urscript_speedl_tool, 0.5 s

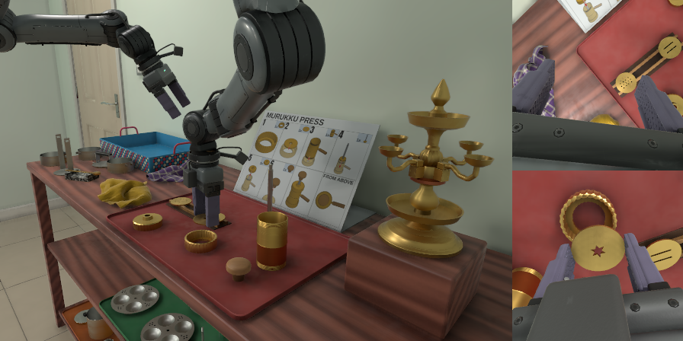R -111 327 750, 0 100 1, -52 0 85, 61. L -221 110 1030, 51 85 14, -8 21 -97, 94. Base. Camera 401, 0 28 96, 100 -1 0

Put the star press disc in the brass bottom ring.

speedl(in_tool([0.033, -0.013, 0.019, 0.00, 0.00, -0.31]), a=5) # right
rq_move(112) # right
speedl(in_tool([0.000, 0.000, 0.000, 0.00, 0.00, 0.00]), a=5) # left
rq_move(0) # left
set_base([0.000, 0.000, 0.000])
